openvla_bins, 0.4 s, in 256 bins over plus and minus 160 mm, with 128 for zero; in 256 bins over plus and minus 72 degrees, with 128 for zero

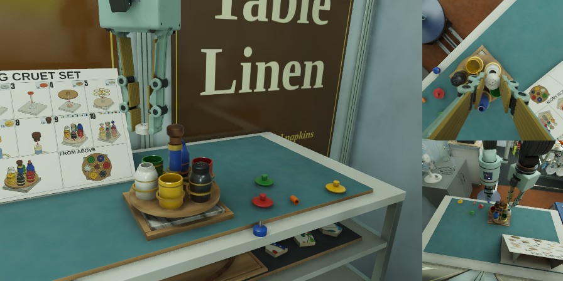R -128 -41 630, -3 95 31, -93 -14 35, 33. Camera 381, 3 -95 -32

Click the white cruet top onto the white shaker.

128 145 133 128 128 128 40
